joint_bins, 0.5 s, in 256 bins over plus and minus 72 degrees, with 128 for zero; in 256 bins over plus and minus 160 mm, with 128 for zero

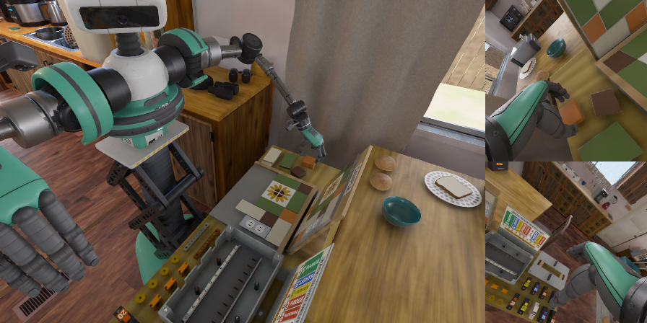R joints -5 94 48 103 93 -91 16, 408 -435 1291, 0 -1 -100, 100 0 0, 96, tips 15 -12 123, 21 106 124, 4 106 125, -13 107 122, -28 104 102. L joints 87 77 -115 94 61 -26 36, 493 419 855, -1 1 -100, -100 4 1, 57, tips 14 -11 125, 24 -83 125, 6 -83 126, -10 -40 66, -21 -39 59. Torso joints 323. Base. Camera 680 -458 1556, -39 64 -66, 85 53 2

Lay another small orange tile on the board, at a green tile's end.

128 128 128 128 128 128 128 255 128 128 128 128 128 128 128 128 128 128 128 128 128 128 128 126 128 128 126 125 130 133 153 128 128 128 128 128 128 128 128 128 128 128 128 128 128 128 128 128 128 128
